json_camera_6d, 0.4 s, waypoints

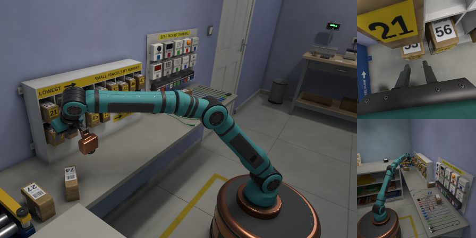R -476 74 1021, -49 61 63, 55 -34 76, 33. Base. Camera 728, 9 -89 -46
{"arm": {"position": [-0.476, 0.074, 1.021], "rotation": [-0.678, -0.716, 0.168, 0.550, -0.342, 0.762], "gripper": 0.033}, "base": [0.000, 0.000, 0.000]}

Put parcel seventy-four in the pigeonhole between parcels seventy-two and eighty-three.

{"arm": {"position": [-0.496, 0.067, 1.033], "rotation": [-0.678, -0.716, 0.168, 0.551, -0.343, 0.761], "gripper": 0.033}, "base": [0.000, 0.000, 0.000]}
